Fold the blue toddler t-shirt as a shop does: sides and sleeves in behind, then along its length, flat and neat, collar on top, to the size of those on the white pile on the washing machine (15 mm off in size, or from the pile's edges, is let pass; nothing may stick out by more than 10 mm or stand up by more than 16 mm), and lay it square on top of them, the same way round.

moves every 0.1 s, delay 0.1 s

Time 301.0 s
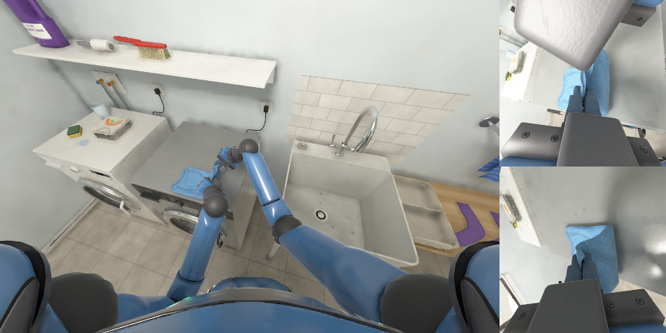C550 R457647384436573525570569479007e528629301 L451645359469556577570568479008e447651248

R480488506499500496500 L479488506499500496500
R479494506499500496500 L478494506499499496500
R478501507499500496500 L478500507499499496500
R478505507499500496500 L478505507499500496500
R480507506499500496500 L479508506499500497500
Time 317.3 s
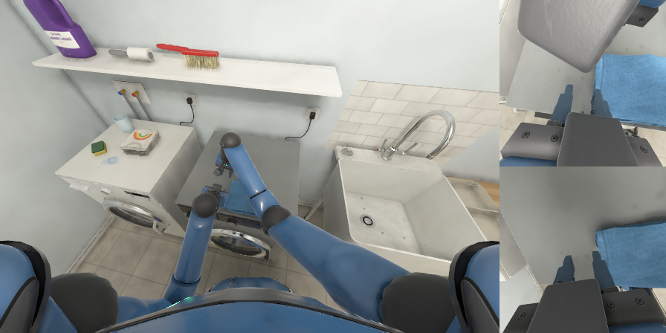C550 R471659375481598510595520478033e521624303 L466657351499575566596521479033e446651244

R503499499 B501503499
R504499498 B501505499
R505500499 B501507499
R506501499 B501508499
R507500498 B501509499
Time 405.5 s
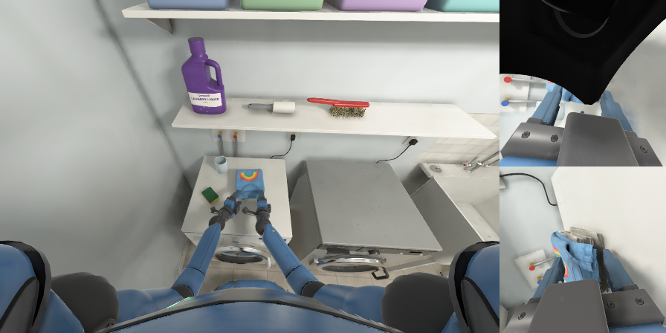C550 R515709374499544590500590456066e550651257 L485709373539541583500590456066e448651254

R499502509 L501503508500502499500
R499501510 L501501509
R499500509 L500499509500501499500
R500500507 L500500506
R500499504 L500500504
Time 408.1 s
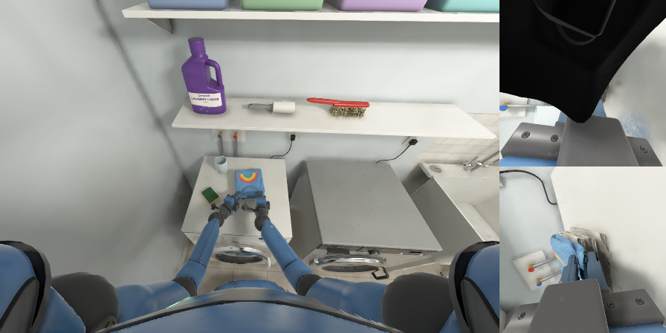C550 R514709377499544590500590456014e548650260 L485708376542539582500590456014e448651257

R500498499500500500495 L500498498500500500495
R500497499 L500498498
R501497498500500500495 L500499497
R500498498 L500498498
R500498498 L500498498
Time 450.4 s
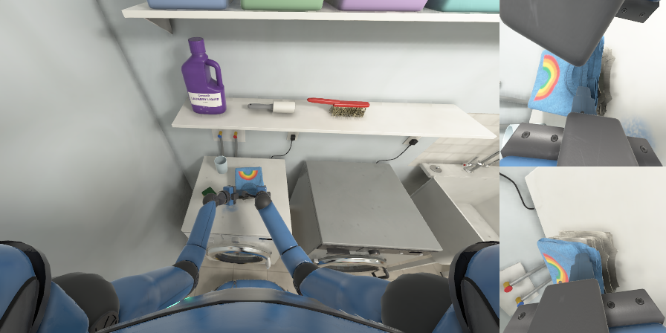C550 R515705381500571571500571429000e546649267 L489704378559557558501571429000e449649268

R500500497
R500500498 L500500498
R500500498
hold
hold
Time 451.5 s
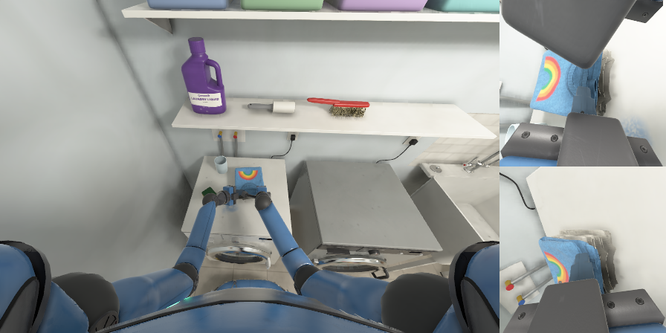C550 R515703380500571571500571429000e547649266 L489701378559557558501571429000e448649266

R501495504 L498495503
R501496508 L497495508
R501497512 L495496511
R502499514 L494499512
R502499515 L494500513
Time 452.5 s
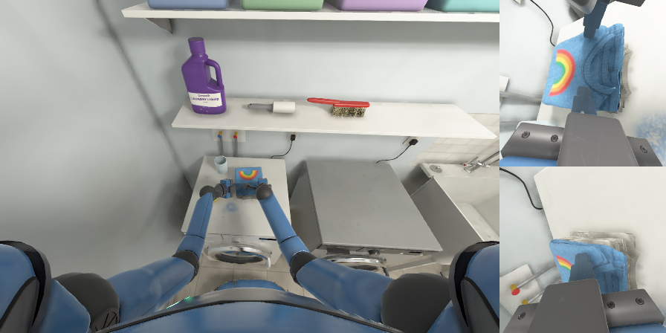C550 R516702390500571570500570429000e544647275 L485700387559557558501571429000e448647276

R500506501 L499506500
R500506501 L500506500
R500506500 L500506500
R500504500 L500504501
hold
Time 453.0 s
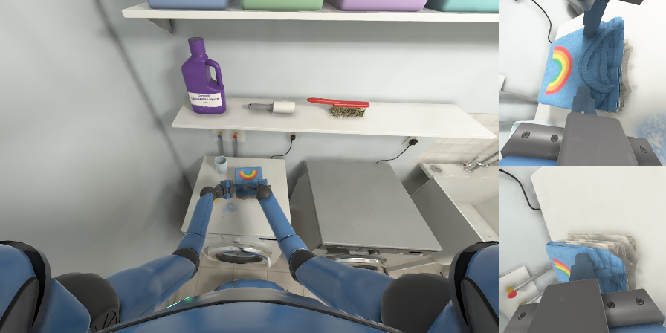C550 R516705391500571571500571429000e544646276 L485704388559557558501571429000e448646277

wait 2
L500500500
R500501500
hold
R500501500
hold
R500502500
L500500499
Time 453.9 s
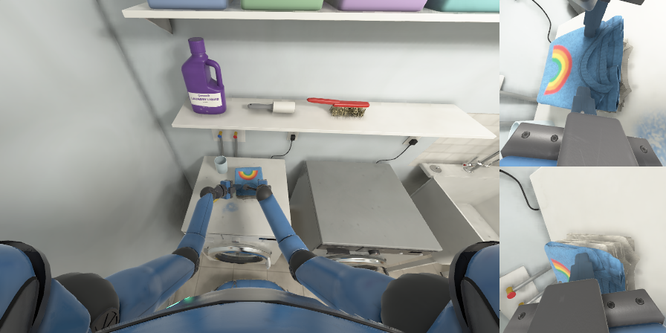C550 R516705391500571571500571429000e544646276 L484704388559557558501571429000e448646278

R500501499
R500501497 L500501499
R500501497 L500501498
R501502496 L500500497
R501502495 L500500497
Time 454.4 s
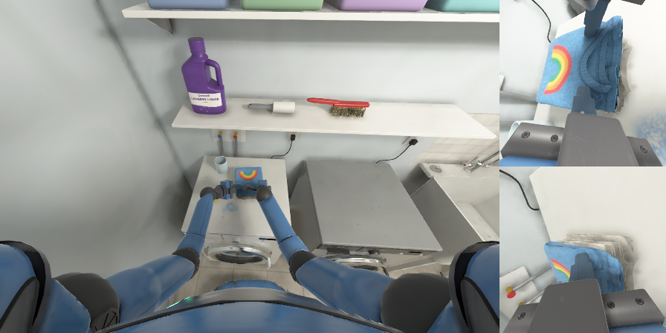C550 R516705390500571571500571429000e544647275 L484704387559557558501571429000e448647276

R501501495 L501501496
R500501495 L501501496
R500502495 L500501496
R501502495 L500500497
R501501495 L500500497
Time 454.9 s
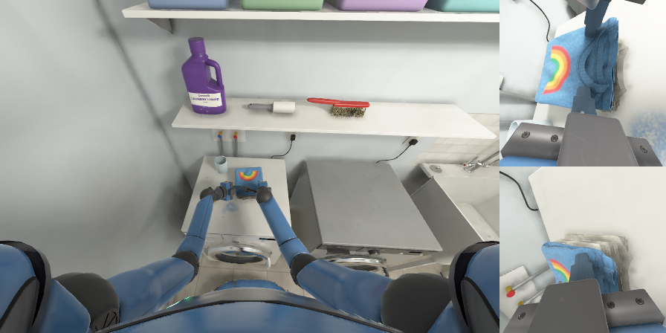C550 R516705388500571571500571429000e545647273 L485704385559557558501571430000e448647274

R500501495 L501501497
R500501496 L501500497
R500502496 L500500497
hold
R500501497 L500501499
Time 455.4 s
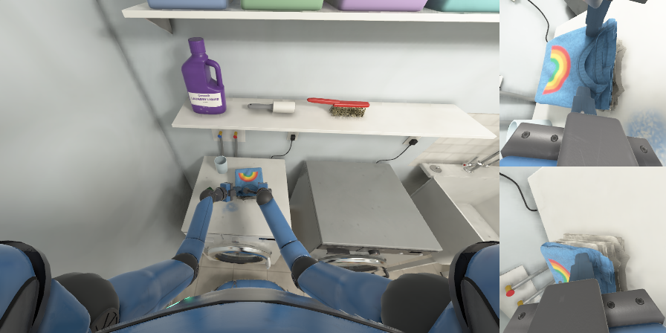C550 R517706386500571571500571429000e545648271 L485704384559557558501571429000e448648273

hold
hold
hold
L500500499
hold
hold
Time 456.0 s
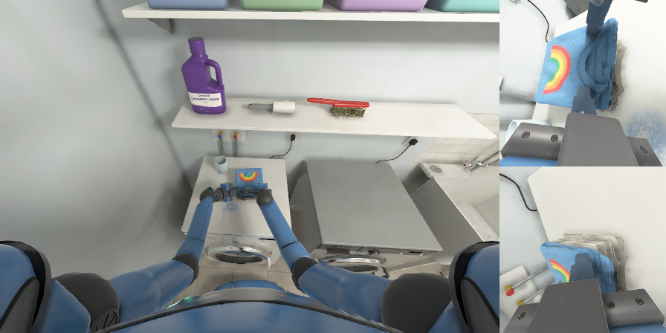C550 R517706385500571571500571429000e545648271 L485704383559557558501571430000e448648273

hold
R500497500 L500497500
R500493499 L500493500500500501500
R500490499500496500500 L501492499501501503500
R500489499500492500500 L501491499501501505500
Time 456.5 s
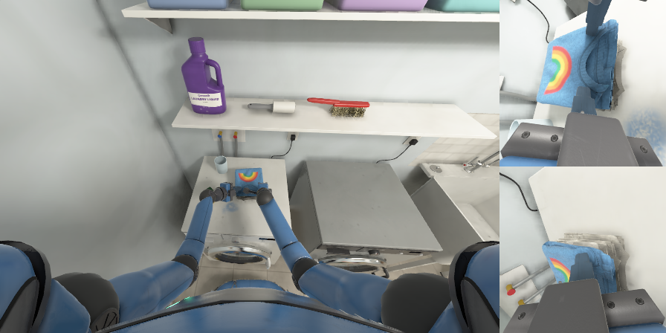C550 R517703385498571571502571429000e546648270 L485702383558558558499571430000e448648271

R500489499500490500500 L501491498502501507500
R500490498500489500500 L501492497502502508500
R499494497500488500500 L501496496502502508500
R499498497500487500500 L500498497503502508500
R499500497500486500500 L501500497503502509500
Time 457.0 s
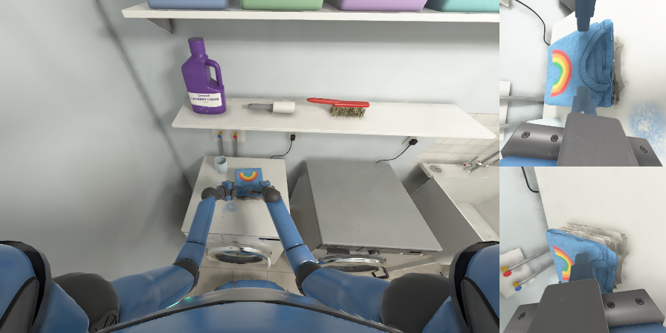C550 R516699384483571568517570431000e549649268 L485699381551563558486573433000e448649269

R500500497500486500500 L501500496502502509500
R500501497500487500500 L501501495502502509500
R499501497500487500500 L501501495503502509500
R499502497500487500500 L501502496503501509500
R500502498500488500500 L501502497502501508500
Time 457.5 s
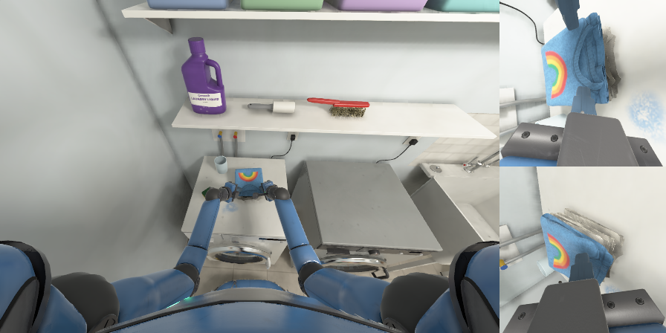C550 R516700382465571561536571439000e551649268 L486700379540569560470572437000e449649266

R500502498500489500500 L500502498502502507500
R500502498500491500500 L500502498502501506500
R499502499500495500500 L500501499501501504500
R500500500
hold
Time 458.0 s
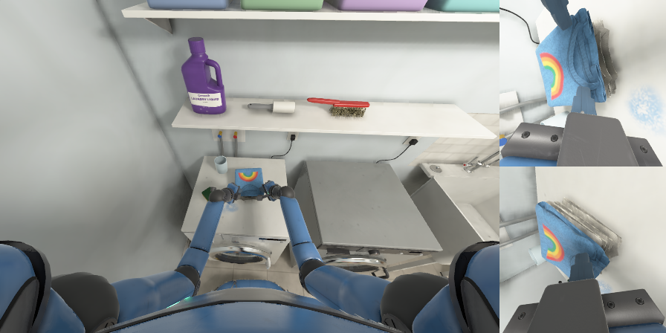C550 R516701382458571557542571443000e551649270 L486700378536571561463571439000e450650265

hold
R500501500 L500502500
R500503500 L500504500
R500505500 L500505499
R500506500 L500506499
R500506500 L500507500500499499500
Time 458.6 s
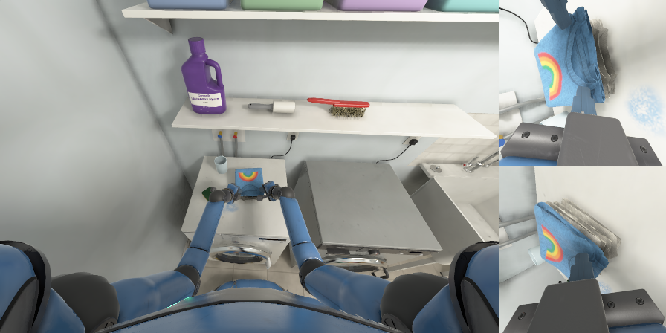C550 R516703382458571557542571443000e551649270 L486703378536571561463571439000e450650265

R500505500 L500506500
R500505499 L500506499
R500504499 L500504500
L501502500
R500501500
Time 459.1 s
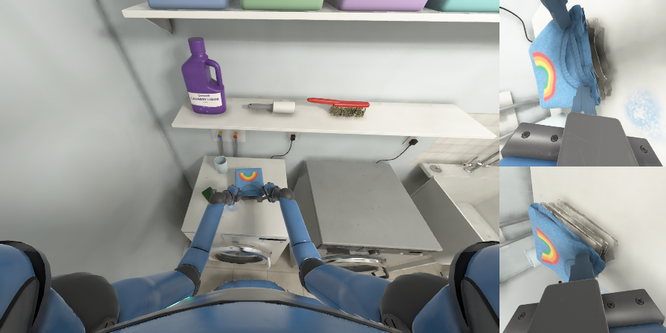C550 R516705382458571557542571443000e551648270 L486705379536570561465571439000e450649265

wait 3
L500501500
hold
R500501500
L500501500
hold
R500500499 L500501499499500500500
R500501497
R500501497 L500501498
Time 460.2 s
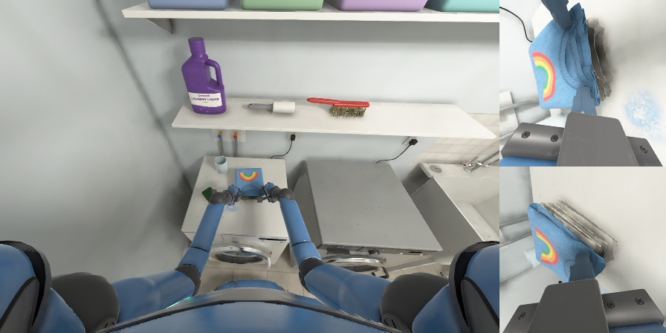C550 R516706381458571557542571443000e551649270 L486705378536571561465571439000e450649265

R500500497
R500501496 L500501498
R500501496 L500501497
R500501497
R500501497 L501501497
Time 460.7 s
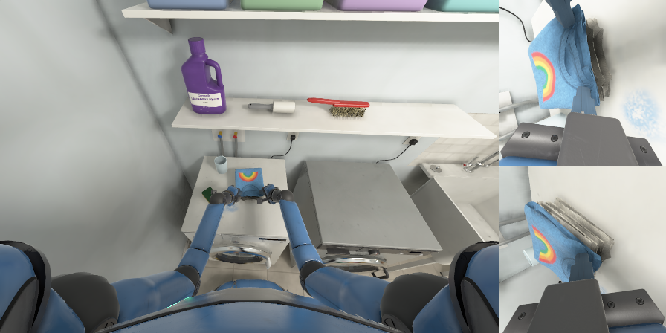C550 R516706379458571557542571443000e552649268 L486705377536571561465571439000e450650264

R500501496
R500501496 L500501498
R501500497 L500501498
R501500498 L500501498
R500500498 L500501498
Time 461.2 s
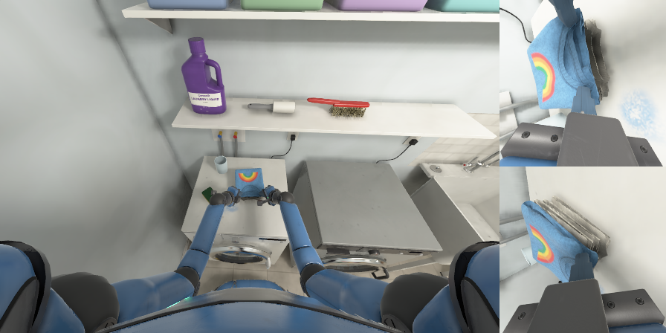C550 R516707377458571557542571443000e552649266 L486706377536571561465571439000e450650264

R500501499
R500502499
hold
hold
hold
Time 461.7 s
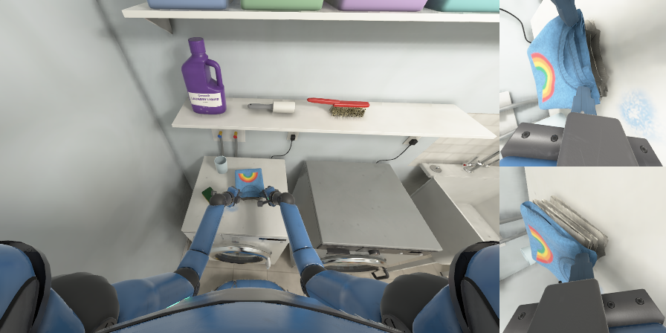C550 R516707377458571557542571443000e552650266 L486706376536571561465571439000e450650263

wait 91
R500498500
R500495500
R500493500499500499500
R500492500497501499500
R500491500495502498500
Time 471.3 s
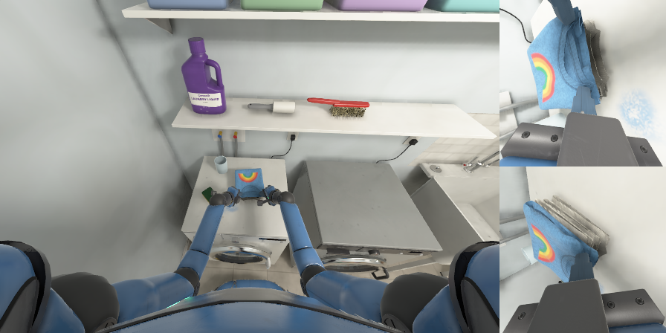C550 R516704377460573555542568440000e552649266 L486706376536571561465571439000e450650263

R499492500493502496500
R500493500492502495500
R500494500491503495500
R500497499490504495500
R500498499490504494510
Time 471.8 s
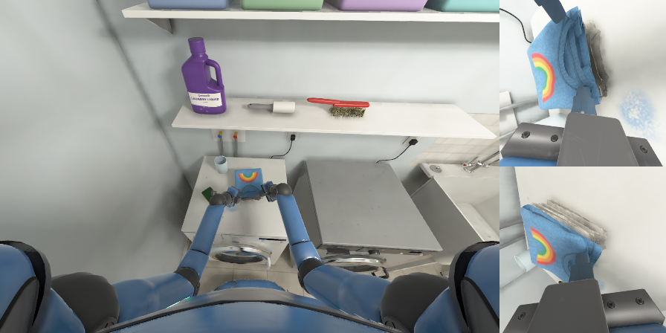C550 R516701377469583546544555429000e550648272 L486706376536571561465571439000e450650263

R500500498489503494506
R500500499488503494509
R499500499488504493500
R499500499488504493509
R500500499488504494500
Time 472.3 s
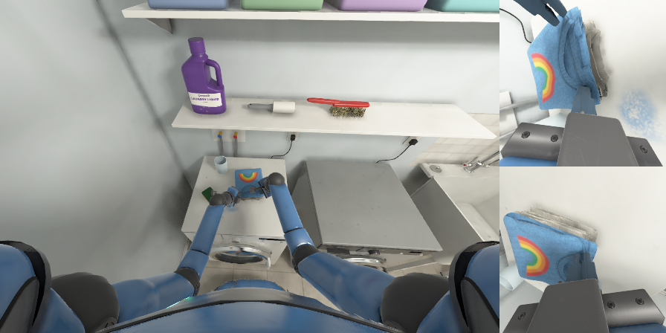C550 R516701376483594528544533416016e546644282 L486706376536571561465571439000e450650263

R500500499488504494508
R500500499489504494500
R500499499490503494504
R500499499491503495500
R500500499491503495500
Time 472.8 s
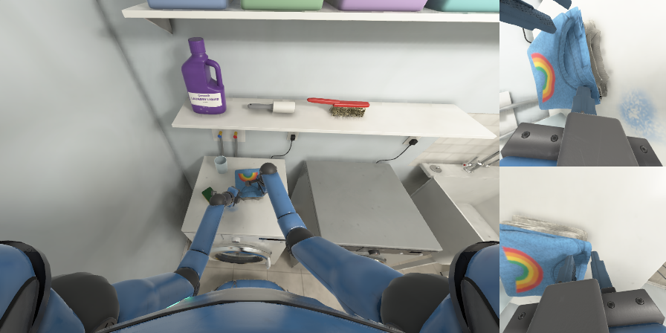C550 R516701375496600507540508409028e541638294 L486706376536571561465571439000e450650263

R500500499492502496500
R499500500494502497500
R500500500
R500499500499500499500
hold
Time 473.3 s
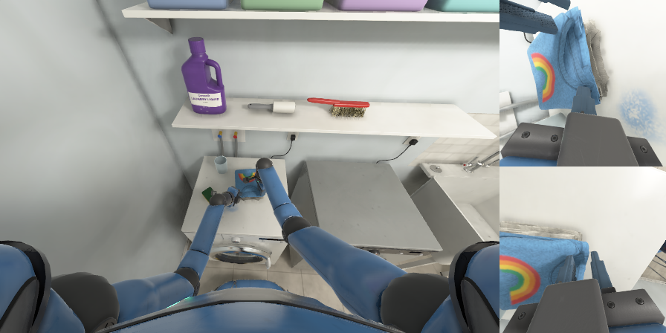C550 R516701375500600500538500407028e539634299 L486706376536571561465571439000e450650263

hold
L500499500
L500497500
L500495500
L500494500
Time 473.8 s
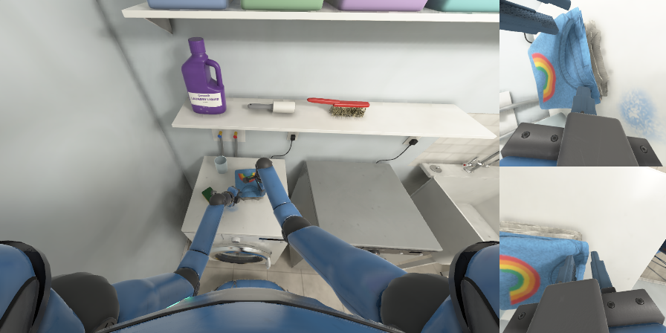C550 R516701375500600500538500408028e539634299 L486704376536571561465571439000e450650263

L499493501
L497493503
L496493504
L496492504
L496492504
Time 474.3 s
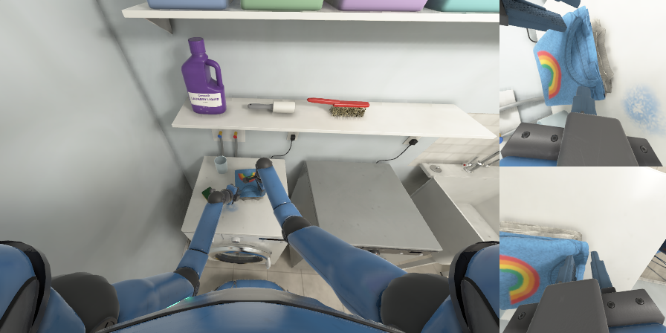C550 R516701375500600500538500408028e539634299 L484700378536571561465571438000e450650264

L496494504
L498497502
hold
hold
R500499505503500501497 L500499504500499500500
